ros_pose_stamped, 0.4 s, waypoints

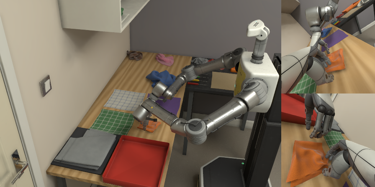R 698 38 25, 1 1 -100, 86 52 1, 35, tips 14 25 134, 25 76 136, 6 77 135, -11 77 131. L 681 167 58, 0 -14 -99, -4 99 -14, 33, tips 15 -26 134, 25 -75 135, 7 -75 135, -11 -75 131. Base. Camera 493 1594 1195, 13 -84 -53, -99 -15 0
right_pose: {position: {x: 0.6976, y: 0.0378, z: 0.0251}, orientation: {x: 0.492, y: 0.871, z: 0.004, w: 0.002}}
right_gripper: {position: 0.0354}
right_thumb: {thumb_x: 0.0143, thumb_y: 0.0249, thumb_z: 0.1343}
right_index: {index_x: 0.0246, index_y: 0.0764, index_z: 0.1358}
right_middle: {middle_x: 0.0064, middle_y: 0.0768, middle_z: 0.1352}
right_ring: {ring_x: -0.0114, ring_y: 0.0766, ring_z: 0.1314}
left_pose: {position: {x: 0.6810, y: 0.1667, z: 0.0583}, orientation: {x: -0.018, y: 0.997, z: -0.069, w: 0.001}}
left_gripper: {position: 0.0326}
left_thumb: {thumb_x: 0.0145, thumb_y: -0.0260, thumb_z: 0.1340}
left_index: {index_x: 0.0253, index_y: -0.0749, index_z: 0.1353}
left_middle: {middle_x: 0.0068, middle_y: -0.0747, middle_z: 0.1353}
left_ring: {ring_x: -0.0114, ring_y: -0.0754, ring_z: 0.1315}
base: {forward: 0.0000, left: 0.0000, turn_left: 0.000}

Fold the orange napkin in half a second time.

right_pose: {position: {x: 0.7000, y: 0.0366, z: 0.0406}, orientation: {x: 0.492, y: 0.871, z: 0.004, w: 0.002}}
right_gripper: {position: 0.0352}
right_thumb: {thumb_x: 0.0142, thumb_y: 0.0251, thumb_z: 0.1343}
right_index: {index_x: 0.0246, index_y: 0.0762, index_z: 0.1358}
right_middle: {middle_x: 0.0064, middle_y: 0.0772, middle_z: 0.1350}
right_ring: {ring_x: -0.0114, ring_y: 0.0772, ring_z: 0.1320}
left_gripper: {position: 0.0324}
left_thumb: {thumb_x: 0.0146, thumb_y: -0.0258, thumb_z: 0.1341}
left_index: {index_x: 0.0255, index_y: -0.0754, index_z: 0.1354}
left_ring: {ring_x: -0.0114, ring_y: -0.0758, ring_z: 0.1309}
